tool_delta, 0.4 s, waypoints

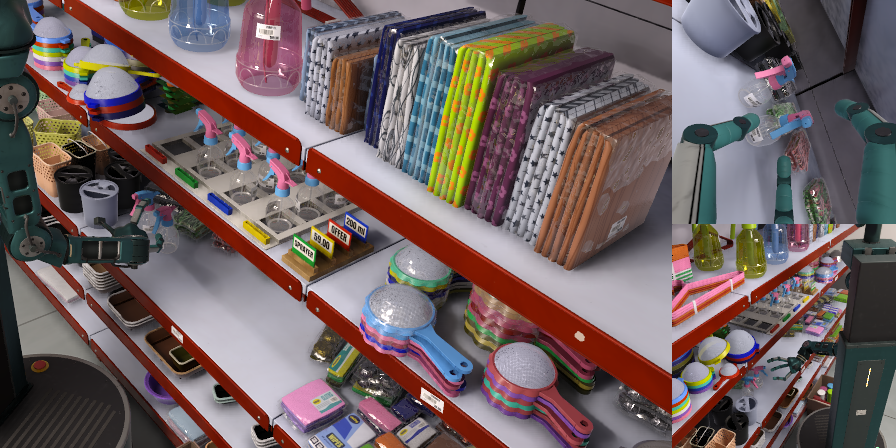R -380 1188 1660, 16 25 96, 87 -49 -2, 86, tips 0 -41 153, 63 37 152, -35 20 153. Base. Camera 1315, 6 56 83, 99 -12 0

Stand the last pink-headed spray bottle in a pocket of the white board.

R480501511508505498499t500500499i501500500m500500500 B500500500
